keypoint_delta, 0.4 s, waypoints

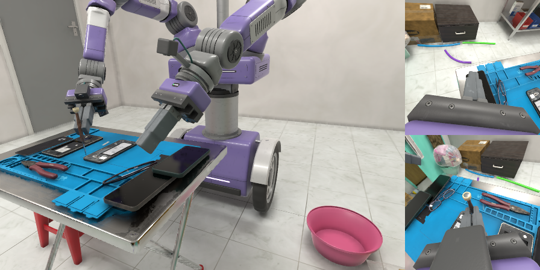R -314 187 579, 13 54 -83, -99 0 -15, 7. L -99 151 373, -58 64 -50, -65 0 76, 0. Camera 272, -1 35 94, 100 4 0

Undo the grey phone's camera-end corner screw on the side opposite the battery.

R542500498418501495432501512 L500500500497500503503500497
